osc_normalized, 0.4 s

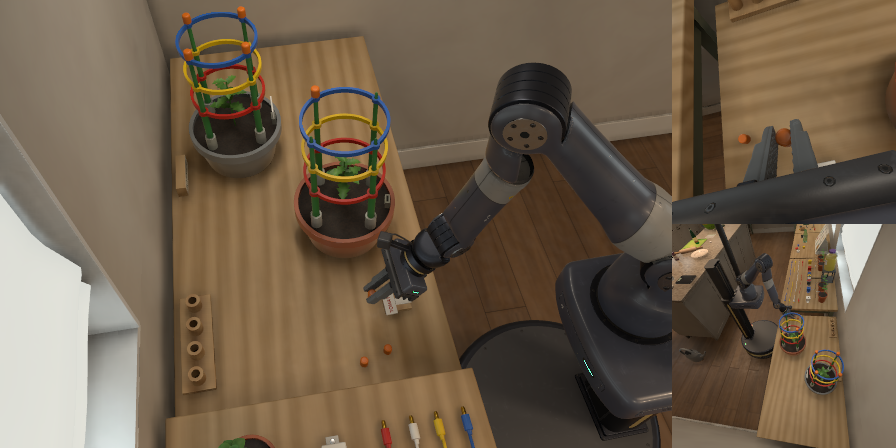R 506 -162 131, 63 1 -78, 2 -100 0, 16. Base. Camera 667 379 1213, -9 -55 -83, -98 18 -1

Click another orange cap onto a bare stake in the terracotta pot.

[-0.061, -0.120, 0.554, 0.000, -0.001, -0.107, 1.00, 0.000, 0.000, 0.000]
